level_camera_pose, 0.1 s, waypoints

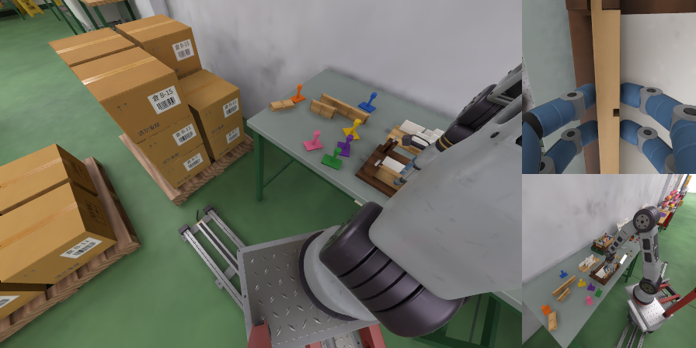R 448 460 278, 0 100 -2, 69 1 72, 14, tips 18 -15 147, 18 15 146, -18 15 146, -18 -15 147. Base. Camera 520, 0 83 56, 100 0 0
R612615320500600498569501572014t500500500i500500500m500500500r500500500 B500500500

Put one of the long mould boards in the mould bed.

R612615320501600498569501572017t500498500i500502500m500502500r500498500
